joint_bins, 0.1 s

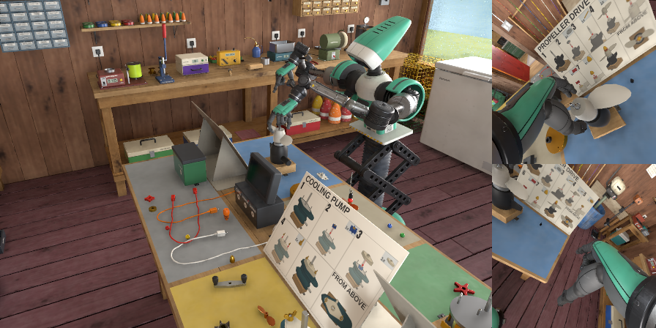R joints 79 76 -32 132 81 -98 48, 422 -263 1081, 0 0 -100, 100 0 0, 72, tips 15 -12 123, 15 106 124, 6 44 74, -10 40 66, -22 39 59. L joints 102 31 -74 88 60 -85 54, 628 83 1025, 0 -1 -100, -100 0 0, 66, tips 15 -6 124, 23 -88 125, 6 -87 126, -10 -40 66, -22 -39 59. Torso joints 194. Base. Camera 1376 1448 1657, -35 -82 -46, -92 40 -1

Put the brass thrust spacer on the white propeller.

128 128 128 128 128 128 128 190 128 128 128 128 128 128 128 128 128 128 128 128 128 128 128 132 132 133 132 132 122 126 176 128 128 128 128 128 128 128 128 128 128 128 128 128 128 128 128 128 128 128
